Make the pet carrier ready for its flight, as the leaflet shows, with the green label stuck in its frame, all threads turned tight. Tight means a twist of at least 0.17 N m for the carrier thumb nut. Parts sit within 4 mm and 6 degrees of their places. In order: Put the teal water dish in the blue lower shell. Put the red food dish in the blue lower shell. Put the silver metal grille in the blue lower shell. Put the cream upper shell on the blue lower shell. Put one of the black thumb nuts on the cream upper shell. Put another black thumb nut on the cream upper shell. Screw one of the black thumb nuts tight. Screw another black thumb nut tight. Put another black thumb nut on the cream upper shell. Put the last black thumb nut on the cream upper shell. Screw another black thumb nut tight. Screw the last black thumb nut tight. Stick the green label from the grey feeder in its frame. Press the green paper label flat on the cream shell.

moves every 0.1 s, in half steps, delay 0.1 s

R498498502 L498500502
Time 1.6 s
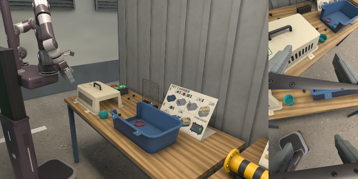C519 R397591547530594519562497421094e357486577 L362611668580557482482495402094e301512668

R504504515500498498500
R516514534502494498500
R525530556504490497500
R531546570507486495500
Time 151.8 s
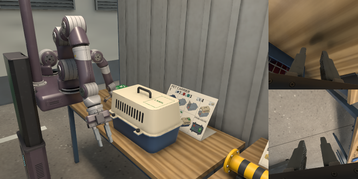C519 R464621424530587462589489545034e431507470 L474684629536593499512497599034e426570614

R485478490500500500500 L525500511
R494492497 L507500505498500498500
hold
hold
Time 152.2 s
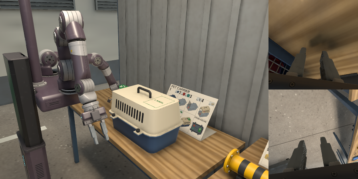C519 R462618422530587462589489545034e430505470 L479685631537593497510500600034e426572614

hold
hold
B502502500
B506506500
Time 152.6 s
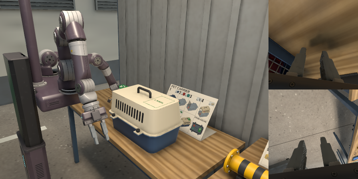C519 R462618421530587462589489545034e430505470 L479685631538593497510500600034e426572614

B513513500
B520520500
B526526500
B530531500
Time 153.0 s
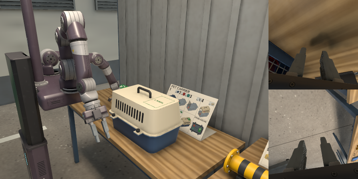C519 R463618430530588462589489545034e432505482 L480684639538593497510499600034e427573626

B535536500
B540540500
B543544500
B546547500
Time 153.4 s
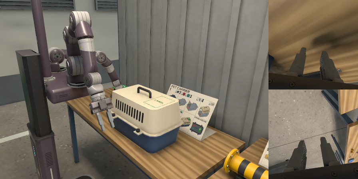C519 R467618453530587462589489545034e435505505 L483685662538593497510499600034e431573650

B547548500
B549550500
B549550500
B548548500
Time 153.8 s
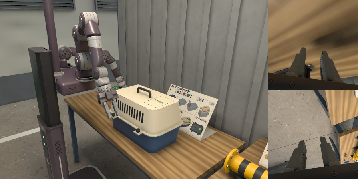C519 R470618483530587462589489545034e439505535 L487685692538593497510500600034e435572679

B546546500
B543544500
B540541500
B536537500
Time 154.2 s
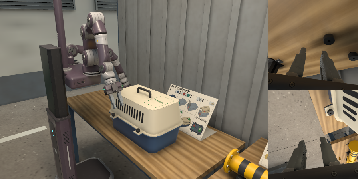C519 R474618511530587462589490545034e443505562 L491685720538593497510500600034e438572706

B530531500
B525526500
B521521500
B514514500
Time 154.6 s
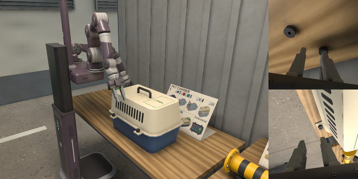C519 R476617529530587461589489545034e445505578 L493685739538593496510500600034e441572723

B507507500
hold
hold
hold
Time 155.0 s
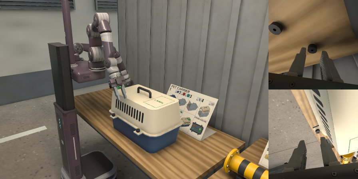C519 R477617533530587461589489545034e445505581 L494685742538593496510500600034e441572725

hold
hold
hold
hold
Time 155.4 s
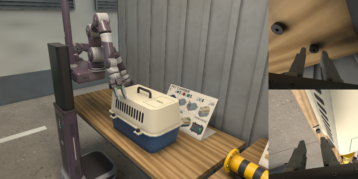C519 R477618533530587462589489545034e445505581 L494685742538593497510500600034e441573725

hold
hold
L500490504507498495500
L501484508515498492500
